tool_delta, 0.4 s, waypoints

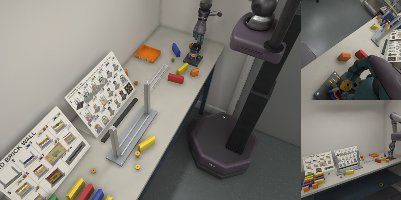R 344 1099 1468, 0 100 0, -28 0 -96, 30, tips 15 24 124, 24 69 125, 7 69 125, -10 40 66, -21 39 59. Base. Camera 1258, 0 76 65, 100 0 0

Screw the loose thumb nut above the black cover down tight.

R500499501500501496501t500500500i500500500m500500500r500500500l500500499 B500500500
